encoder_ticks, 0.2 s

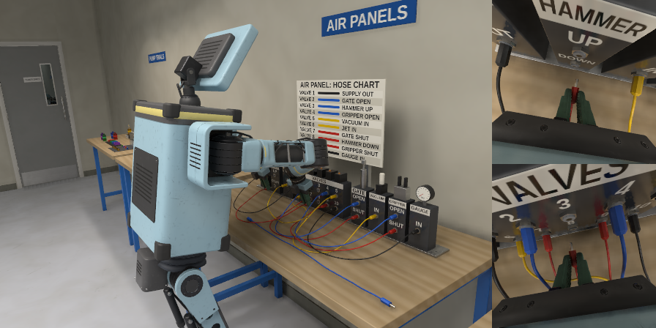R joints 93 4 -107 73 -115 65 -102, 546 17 903, 37 0 -93, 1 -100 0, 12. L joints 95 51 -110 94 -115 52 -125, 545 318 902, 38 0 -92, 1 -100 0, 12. Torso joints 507. Base. Camera -471 -1133 1471, 51 82 -24, 84 -54 -5
3101,2093,832,2877,742,2792,889,12,3127,2626,801,3113,737,2641,626,12,507,0,0,2048

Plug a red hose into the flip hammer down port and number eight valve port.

3101,2095,833,2865,748,2787,874,0,3127,2621,804,3090,752,2636,605,0,507,0,0,2048
